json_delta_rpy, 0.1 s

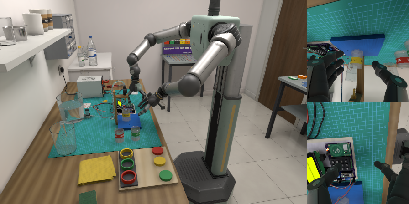R 504 -185 65, 0 0 -100, -100 1 0, 79, tips 0 -49 145, 23 102 129, 0 48 146, -23 102 130. L 488 38 97, 69 -18 -70, 24 97 -1, 69, tips 0 44 145, 23 -42 147, 0 -43 147, -23 -43 146. Base. Camera 613 1211 710, -16 -89 -42, -99 17 1

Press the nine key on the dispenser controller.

{"right": {"position": {"x": -0.5, "y": -1.1, "z": -5.4}}}
